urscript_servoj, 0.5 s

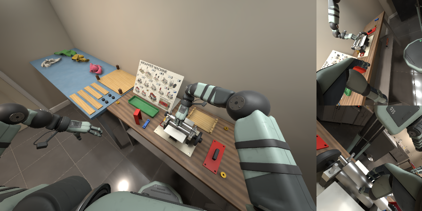R joints 111 -2 29 61 17 -81 -148, 490 -60 141, -3 -6 -100, -89 45 -1, 25, tips 13 20 105, 18 57 106, 3 57 106, -11 57 102. L joints 117 106 81 117 84 -30 -138, 299 395 184, 0 0 -100, -42 91 0, 81, tips 13 9 104, 20 -87 105, 6 -88 105, -8 -34 55. Torso joints 814. Base. Camera 132 17 685, 65 12 -75, 18 -98 0
servoj([1.9333, -0.0383, 0.5074, 1.0691, 0.3015, -1.4139, -2.5829]) # right
rq_move(177) # right
set_thumb([0.013, 0.020, 0.105]) # right
set_index([0.018, 0.057, 0.106]) # right
set_middle([0.003, 0.057, 0.106]) # right
set_ring([-0.011, 0.057, 0.102]) # right
servoj([2.0359, 1.8502, 1.4115, 2.0357, 1.4606, -0.5235, -2.4008]) # left
rq_move(0) # left
set_thumb([0.013, 0.009, 0.104]) # left
set_index([0.020, -0.087, 0.105]) # left
set_middle([0.006, -0.088, 0.105]) # left
set_ring([-0.008, -0.034, 0.055]) # left
set_torso([0.814])
set_base([0.000, 0.000, 0.0000])

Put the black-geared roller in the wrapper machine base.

servoj([1.8971, -0.0683, 0.4727, 1.0490, 0.2660, -1.3974, -2.6109]) # right
rq_move(223) # right
set_thumb([0.016, 0.065, 0.079]) # right
set_index([0.016, 0.027, 0.092]) # right
set_middle([0.004, 0.043, 0.100]) # right
set_ring([-0.009, 0.049, 0.100]) # right
servoj([2.0363, 1.8514, 1.4119, 2.0374, 1.4607, -0.5233, -2.4003]) # left
set_middle([0.006, -0.088, 0.106]) # left
set_ring([-0.008, -0.034, 0.056]) # left
set_base([0.000, 0.000, 0.0001])
